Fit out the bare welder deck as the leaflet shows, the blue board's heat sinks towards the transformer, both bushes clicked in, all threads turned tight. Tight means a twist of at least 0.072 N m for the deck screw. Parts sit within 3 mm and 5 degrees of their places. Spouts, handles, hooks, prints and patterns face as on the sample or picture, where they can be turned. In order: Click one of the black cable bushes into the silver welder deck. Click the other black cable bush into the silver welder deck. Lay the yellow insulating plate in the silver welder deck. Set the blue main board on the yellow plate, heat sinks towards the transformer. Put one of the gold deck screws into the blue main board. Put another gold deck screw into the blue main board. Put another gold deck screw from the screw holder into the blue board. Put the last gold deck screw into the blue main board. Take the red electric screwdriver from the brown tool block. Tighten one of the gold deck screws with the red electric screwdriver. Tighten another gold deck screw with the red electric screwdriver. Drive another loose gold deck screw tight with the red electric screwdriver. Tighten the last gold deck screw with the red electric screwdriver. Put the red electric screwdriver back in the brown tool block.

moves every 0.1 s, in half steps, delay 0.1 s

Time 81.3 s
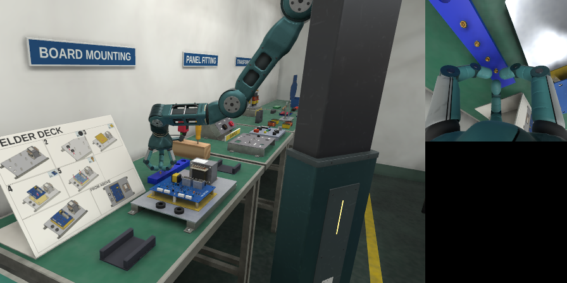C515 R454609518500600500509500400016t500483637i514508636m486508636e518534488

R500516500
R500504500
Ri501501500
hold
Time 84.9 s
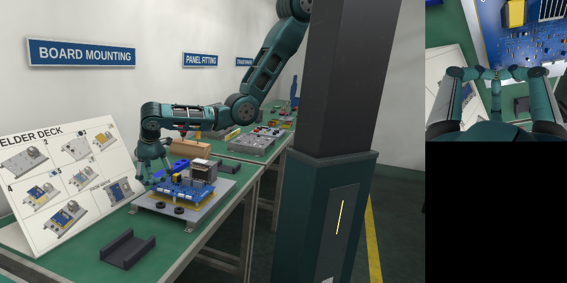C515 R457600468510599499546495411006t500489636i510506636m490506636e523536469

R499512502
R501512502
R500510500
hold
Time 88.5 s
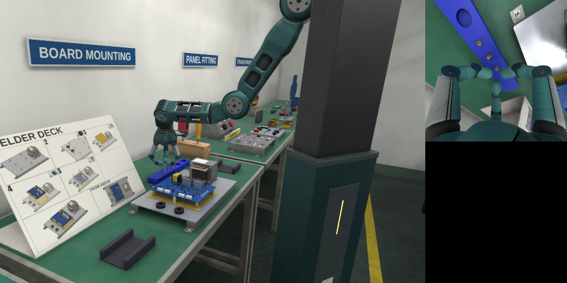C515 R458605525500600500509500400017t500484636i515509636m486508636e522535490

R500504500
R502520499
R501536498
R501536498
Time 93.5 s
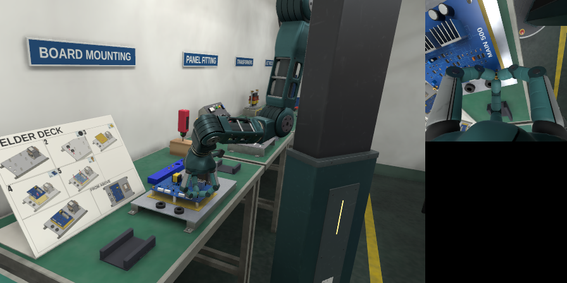C515 R493601451499600505528505404006t500489636i510506636m490506636e551544472

R500514500
R500512500
Rt500502499i499499500m501499500
R500502500
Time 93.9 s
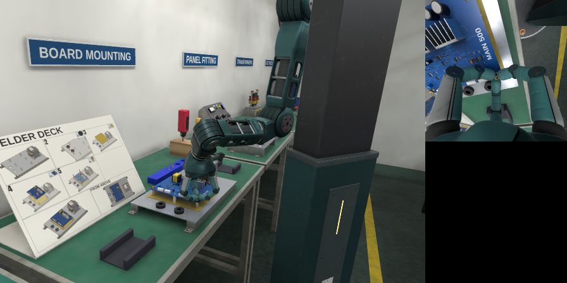C515 R493604451498600505528505404006t500489636i510506636m490506636e551544472

hold
hold
Rt500501499i499499499m501499499
R502502499t500500499i500499500m500499500
Rt500499500i501500500m499500500
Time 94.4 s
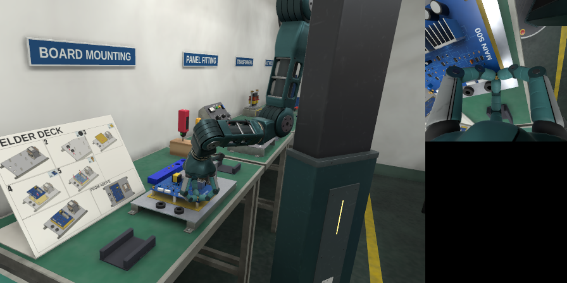C515 R493604451498600505528505404006t500490636i510506636m490506636e551544472

Rt500499500i501501500m499501500
Rt500498501i502501500m498501500
Rt500497500i503501500m497501500
Rt500495500i503502500m497502500
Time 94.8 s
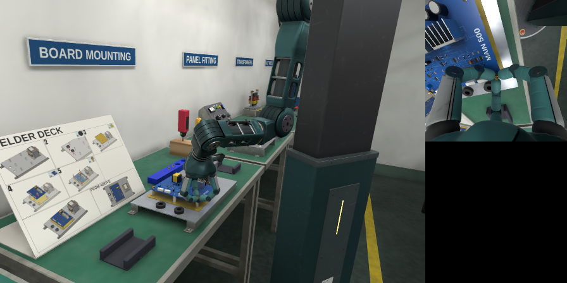C515 R494604451498600505528505404009t500489636i512507636m489506637e551544472

Ri502501500
Rt500496501
hold
R498498501
R497482503
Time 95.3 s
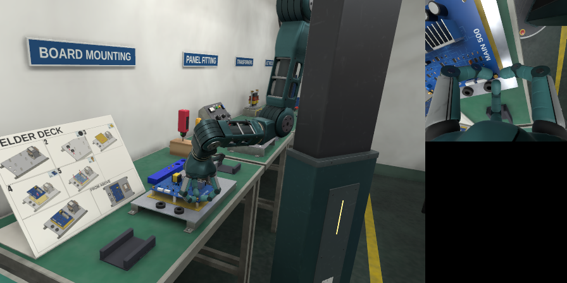C515 R494604451498600505528505404016t500484635i514508637m486508637e551544472

R495464510
R487456535500502500500t500501500
R476456561500504500500t500501500
R467462585500506500500
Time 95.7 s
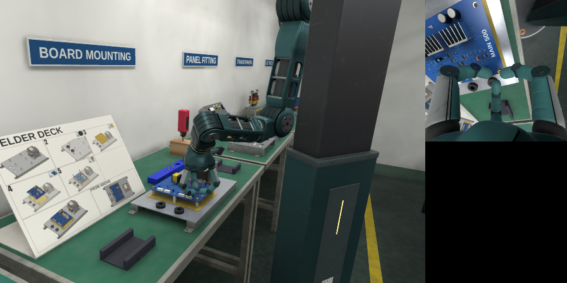C515 R492598454498600505527505404017t500483636i514508637m486508637e551544473

R462470597500506500500
R459478602498506499500
R457482602498506501500
R457486602500508500500
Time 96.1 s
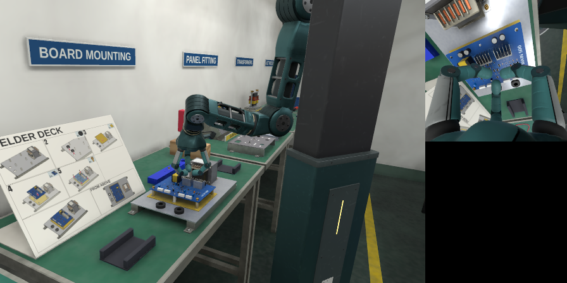C515 R485591473499600503523503403016t500483636i514508637m486508637e550544476

R457488602500508500500
R457490602500506500500
R457494602500506500500
R458500604500508500500
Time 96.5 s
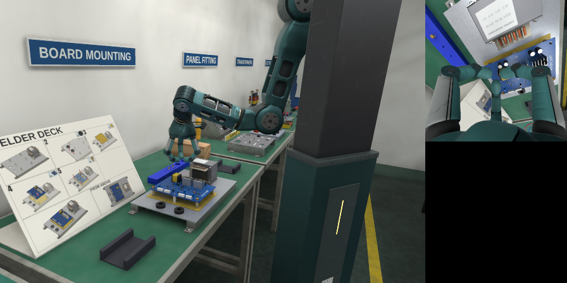C515 R476589495500600501518501402016t500483636i514508637m486508637e544543479

R458506604501508502500
R457518602501506502500
R459530595500506500500
R466548581500506500500
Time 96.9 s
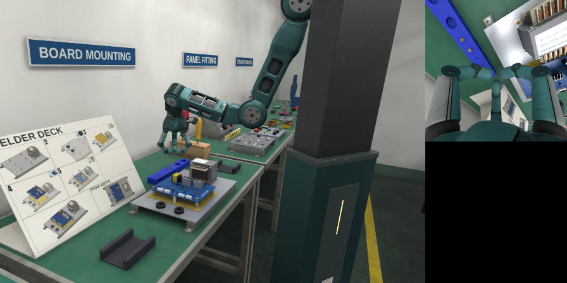C515 R467590517500600501513501401016t500483636i514508637m486508637e533540485

R472562567501504502500
R483562541501502502500
R492550515
R498530501
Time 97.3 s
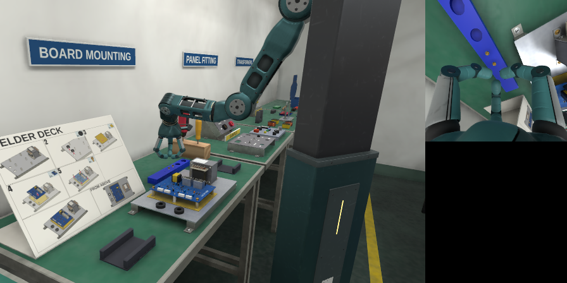C515 R461601532501600500509499400016t500483636i514508637m486508637e524536492

hold
hold
R500500500
R500504500
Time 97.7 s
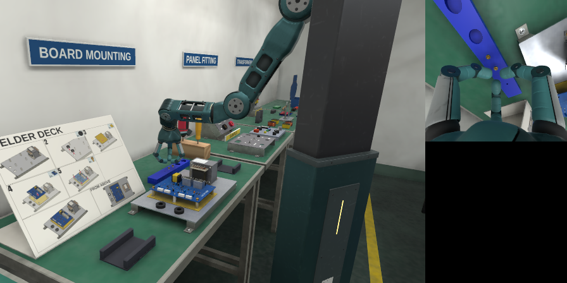C515 R461605532500600500510500400016t500483636i514508637m486508637e524536492

R498520501
R498536501
R500538500
R501528502
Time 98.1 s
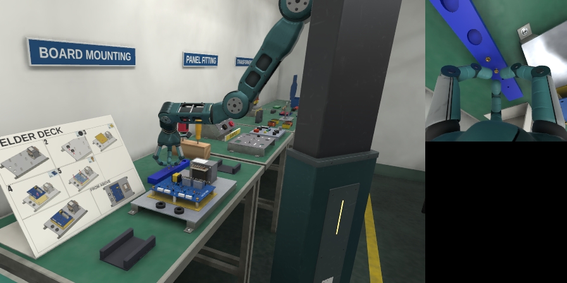C515 R461609532500600500509500400016t500483636i514508637m486508637e522535493

R501514502
R500504500
hold
hold
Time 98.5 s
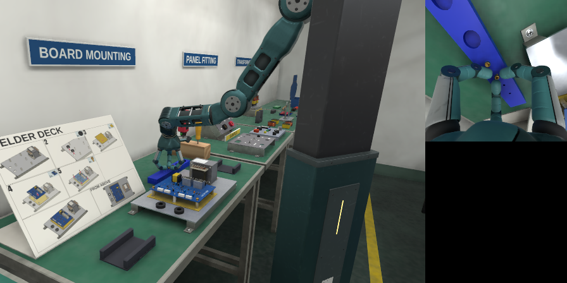C515 R461613532500600500510500400016t500483636i514508636m486508636e521535493

Rt500505500i496498500m504498500
hold
Rt500504500i496498500m504498500
Rt500504500i496498500m504498500
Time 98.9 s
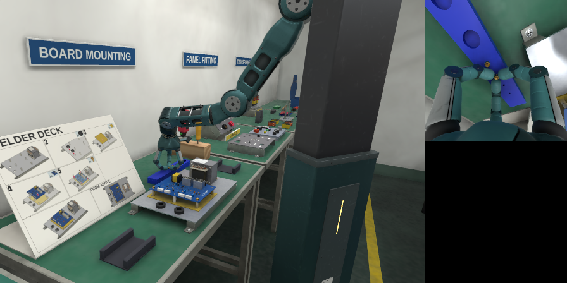C515 R461613532500600500510500400008t500488636i511506636m489506636e521535493

Rt500504500i499499500m504498500
Rt500500499i499499499m501499499
Ri498499498m502499498
hold
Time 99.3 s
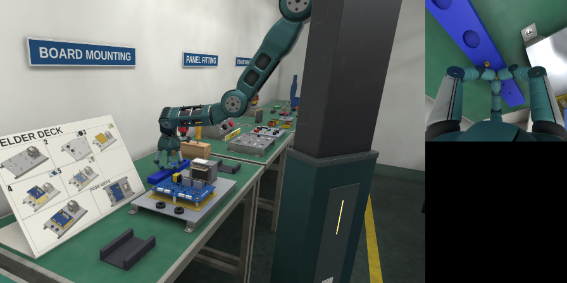C515 R461613532500600500510500400006t500489636i510506636m490506636e521535493

R500498500
R500492500
R500484500m501499499
R500478500
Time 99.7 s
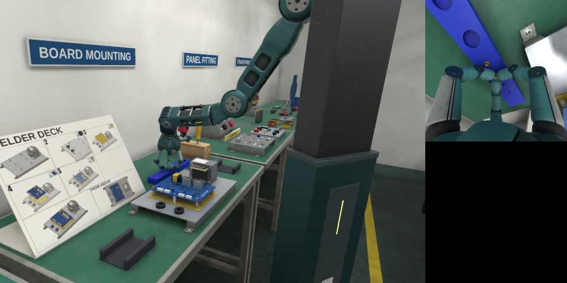C515 R461612532500600500509500400006t500488636i510506636m491505636e521535493

R502470499
R504460499
R511446486500498500500
R522430468500494500500
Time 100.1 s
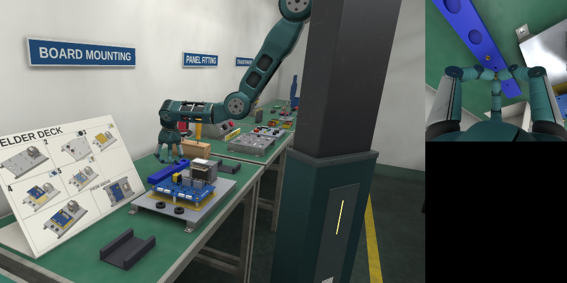C515 R461604532500600500510500400006t500488636i510506636m490506636e524536492

R539430449499492498500
R554442434499488498500i499499499
R563458423499486498500
R566470418498486501500i499499499
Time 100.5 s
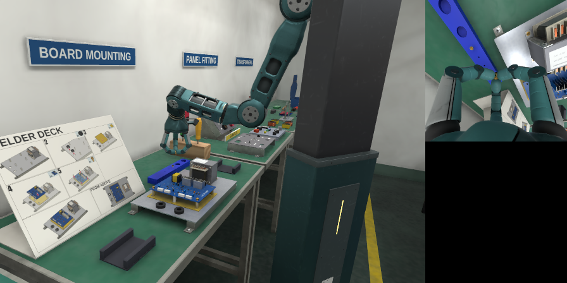C515 R470591520500600501517501401006t500488636i510506636m490505636e534541486

R567482416498484501500i499499499
R566490414499484498500i499499499
R566496414499484498500i499499499
R566500414499486498500i499499499
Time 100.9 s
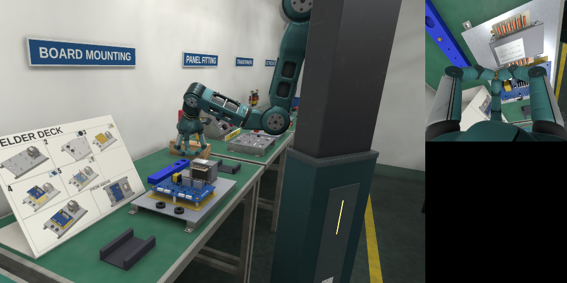C515 R484587502499600501528501404006t500488636i510506636m490505636e551544480

R568506413498486499500i499498499m501499499
R567514416498484499500
R563526423498486499500m501499499
R552542435498488501500m501499499
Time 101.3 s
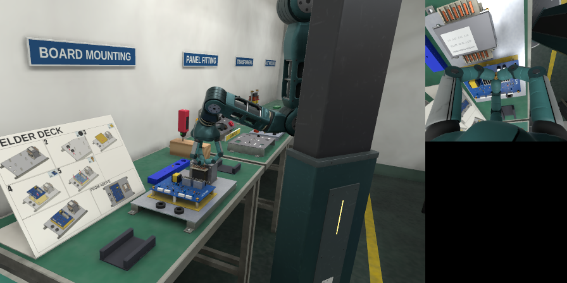C515 R498589484500600501538501408006t500488636i510506635m490506636e567544480

R536552454500492500500i499498499m501499499
R518552476499496498500i499498499m501499499
R503538491i499498499m501499499
R499518498i499498499
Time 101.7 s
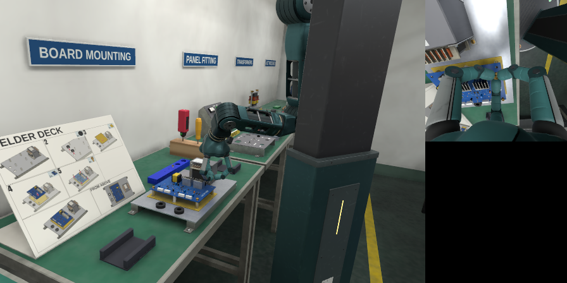C515 R505599476500600501542501409006t500488636i510506635m490506636e573544485

Rt500501499i499498499
Ri499498499
Ri499498500
R502502499t500501500i499498500
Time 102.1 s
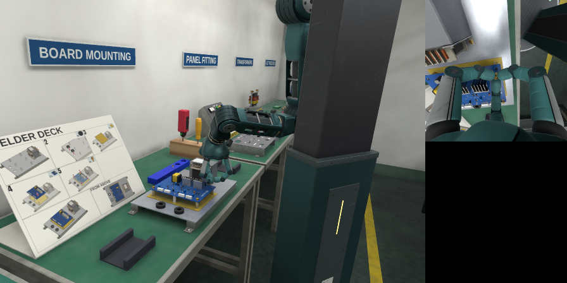C515 R505600476500600500542500409006t500488635i510506635m490506636e573544485

R502508499i499498499
R502512499i499498499
R500514500i499498498
R500514500i499498499
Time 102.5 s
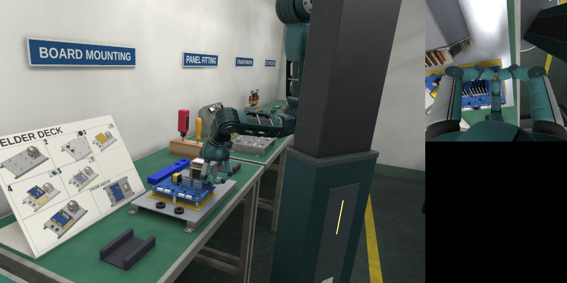C515 R505602476500600500542500409006t500488636i510506636m490506636e573543485

R500514500i499498499
R500510500i499498499
Ri499498499
Ri499498499
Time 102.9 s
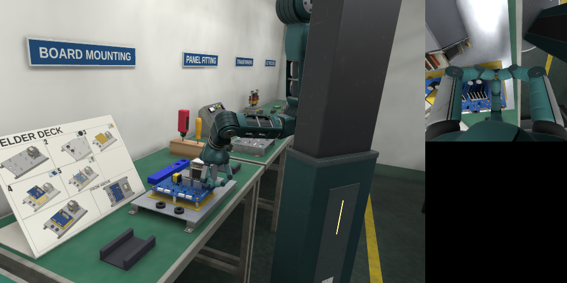C515 R505604476500600500542500409006t500488636i510506636m490506636e573543485

Ri499498499
Ri499498499
Ri500499500m500499500
R500502500t500499500
Ri501500500m499500500
Rt500498500i502501500m498501500
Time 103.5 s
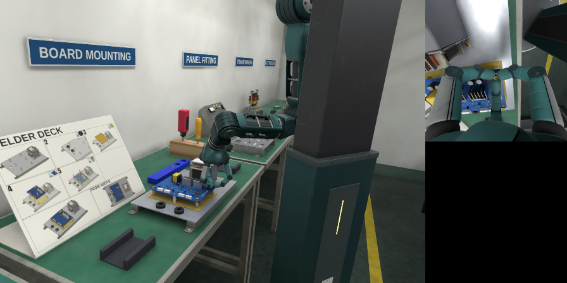C515 R505604476500600500542500409007t500488636i510506636m490506636e573543485

Rt500498500i502501500m498501500
Rt500497500i503502500m497502500
Rt500497500
Ri502501500
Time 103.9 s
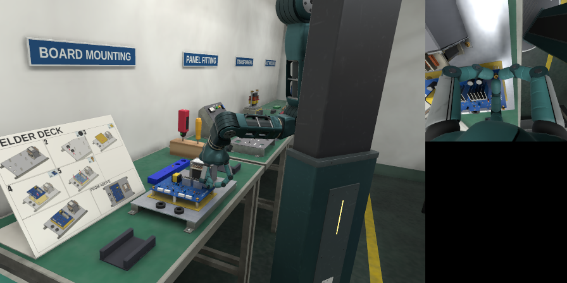C515 R505604476500600500542500409013t500485636i513507636m487507636e573543485

hold
Rm499501500
hold
R500488500
R500464500i501500500
R496444507
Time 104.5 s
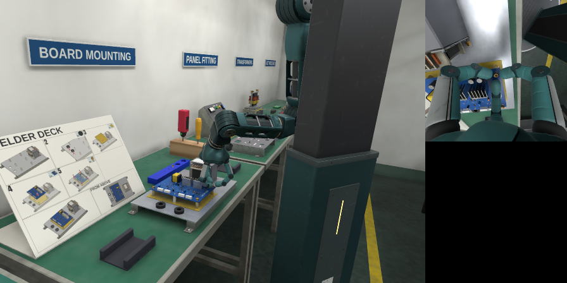C515 R505603476500600500543500409016t500483636i514508636m486508636e573543485

R486434523500502500500
R469438544500508500500
R454452570500512500500
R443472588500514500500
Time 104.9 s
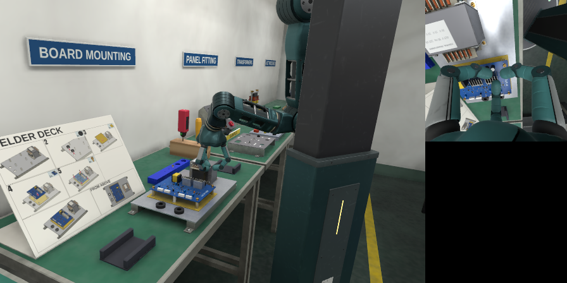C515 R501590483500600500539500408017t500483636i514508636m485508636e571544483

R437486596500514500500
R437496598502516499500
R437504598502516501500
R435510596502516501500
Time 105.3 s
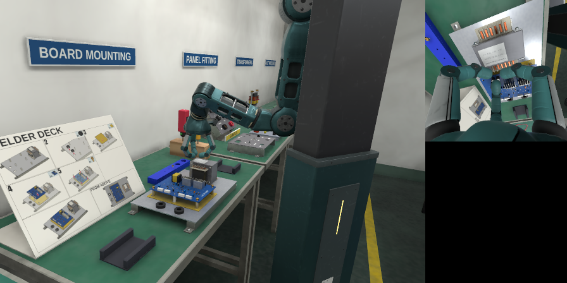C515 R488587503500600499529499404017t500483636i514508636m485508636e558545479

R435514596502516499500
R437520596502514499500
R438526593502514501500
R441540588501514502500
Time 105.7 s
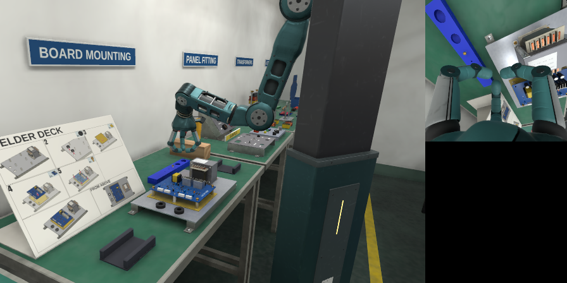C515 R474590523501600499518499402017t500483636i514508636m485508636e541543485

R446556578501514502500
R461562557502510501500
R478558532502506501500
R491542511
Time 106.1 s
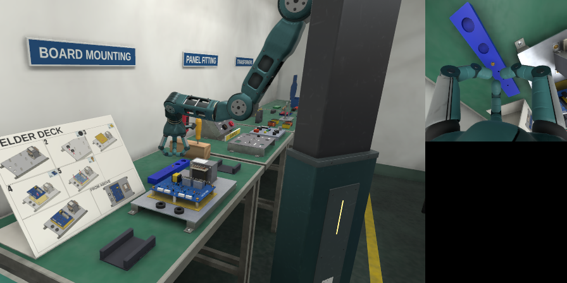C515 R465601538501600500510499400017t500483636i514508636m485508636e527537494

R496520501
hold
hold
hold
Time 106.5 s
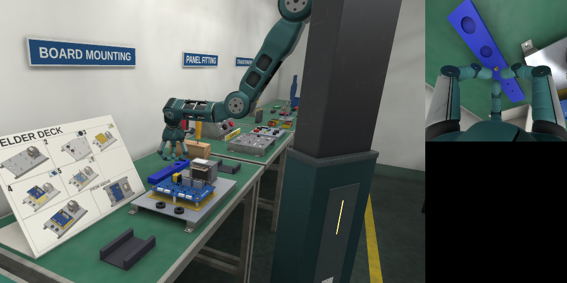C515 R464605539500600500509500400017t500483636i515508636m485508636e525536495

R499520498
R499538498
R499540498
R500528500
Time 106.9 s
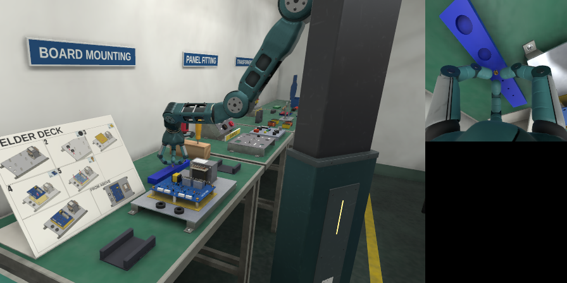C515 R464610539500600500509500400017t500483636i514508636m485508636e524535495

R500514500
hold
R500502500t500500501m500500501
Ri500500501
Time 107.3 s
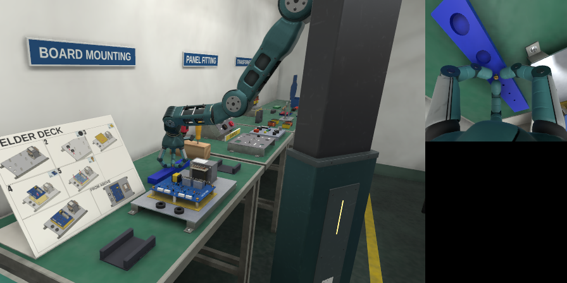C515 R464613539500600500509500400016t500484636i514508636m486508636e523535496

Rt500502501i498499501m502499501
Rt500505500i496498500m504498500
Ri496498500m504498500
Rt500504500i496498500m504498500
R502502499t500504500i496498500m504498500
